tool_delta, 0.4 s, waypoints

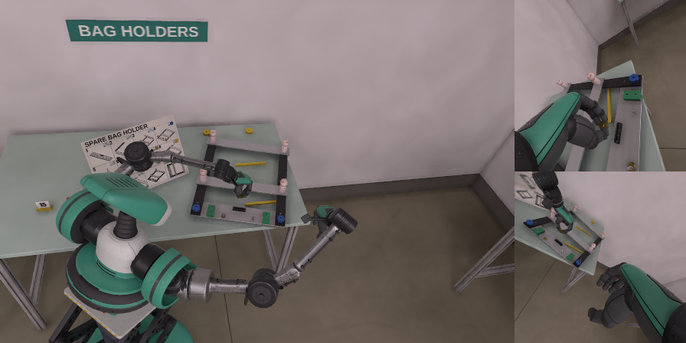R 327 1045 764, 0 100 1, -2 -1 100, 45, tips 15 17 124, 21 76 125, 4 76 125, -13 77 122, -28 79 109. L 76 1252 1070, -1 100 0, -82 -1 -57, 9, tips 15 -34 124, 23 -57 125, 6 -58 125, -10 -43 56, -22 -42 51. Base. Camera 1401, 8 72 69, 99 -11 0

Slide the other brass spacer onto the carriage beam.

R500500500 L563470562500501516491t501491497i499504499m500506497r500500500l501501501
